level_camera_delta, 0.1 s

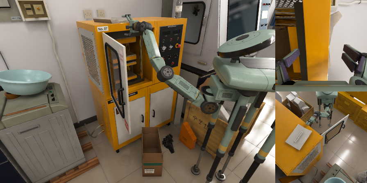R -110 119 1273, -67 1 74, -1 -100 0, 120. Camera 1600, -1 51 86, 100 2 0

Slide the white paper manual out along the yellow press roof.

R498499503500500500500
